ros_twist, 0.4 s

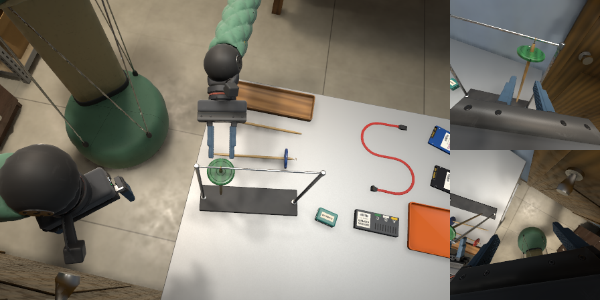R 779 -43 1150, 0 0 -100, 0 -100 0, 110. L 753 226 1033, 81 -47 -34, -50 -86 0, 36. Camera 985 96 1758, -30 18 -94, 49 87 1

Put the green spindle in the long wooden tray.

right_twist: {linear: {x: 0.000, y: 0.000, z: 0.000}, angular: {x: 0.00, y: 0.00, z: 0.00}}
right_gripper: {position: 0.110}
left_twist: {linear: {x: 0.024, y: -0.015, z: -0.001}, angular: {x: 0.00, y: 0.00, z: 0.00}}
left_gripper: {position: 0.036}
